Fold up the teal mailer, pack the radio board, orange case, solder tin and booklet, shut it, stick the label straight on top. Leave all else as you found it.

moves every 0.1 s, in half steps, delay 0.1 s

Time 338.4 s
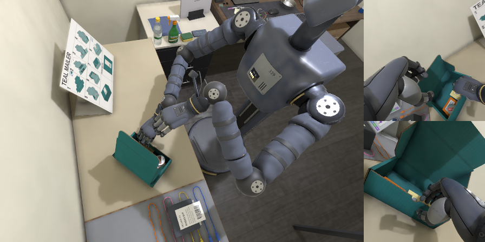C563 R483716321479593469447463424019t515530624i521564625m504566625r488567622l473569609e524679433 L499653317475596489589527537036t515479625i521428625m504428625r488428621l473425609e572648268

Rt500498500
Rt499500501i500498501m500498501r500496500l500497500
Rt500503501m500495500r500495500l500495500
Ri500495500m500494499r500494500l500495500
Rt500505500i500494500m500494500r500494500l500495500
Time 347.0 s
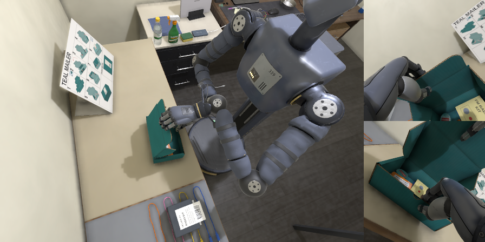C563 R518718342465593486414462465000t516540624i522553626m504552625r487550621l473552608e547694437 L501672329450586488583552520013t515466624i521439625m504439625r488441622l473439609e580662268

L498498500500500498500t500496500i500506500m500505500r500505500l500504500
Rm501496498r501496498l501500500 L481492495501500492500t500496500m500505500r500505500l500504500
L459486491504500486500t500496500i500506500m500505500l500504500
L447484490504500485500t500501500m500505500r500501500l500504500e470470507
L445486487505500483500t501485494i500508496m500503498r500503499l500504500e468468509
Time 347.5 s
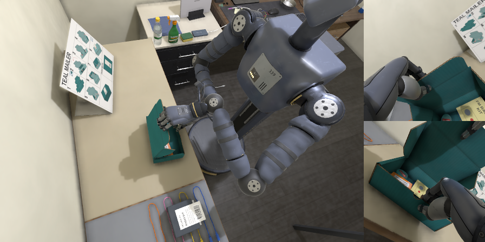C563 R519717342465593486414462465000t516540624i522553626m504552625r487550621l474553609e547694437 L497671328455589489586546521002t515463625i521446626m504446625r487447622l473445609e578659269

L445488487505500483500t504470486i499514493m500505496r501505498l500501500e470472513
L445492487505500483500t506461479i499517491m501507495r501506497l501502499e469474517
L443494487504500485500t505463480l501503499e471474520
L443498487504498485500i499518491m501508496
L445502487505498483500
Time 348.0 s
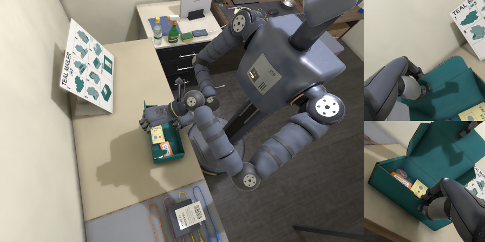C563 R518717342465593486414462465000t516540624i522553626m505552625r487551621l474553609e547694438 L480669324473596494593528522000t514461624i519449625m505448624r487448622l472445610e567650274

L445506487505498483500l502504499
L447508488504498486500
L455510489504498488500
L473506494
L494498499l502506498
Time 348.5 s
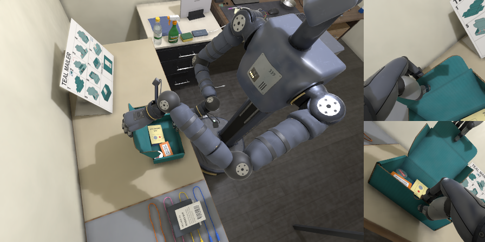C563 R518718342465593486414462465000t516540624i522553626m505552625r487551621l474553609e547694438 L468671321488599497597512523000t515461624i520449625m505448624r487448622l472445610e561646281

L516492503499498508500
L532490505496498515500
L539488508495498519500e525514470
L543490511497498520500
L543492511497498518500
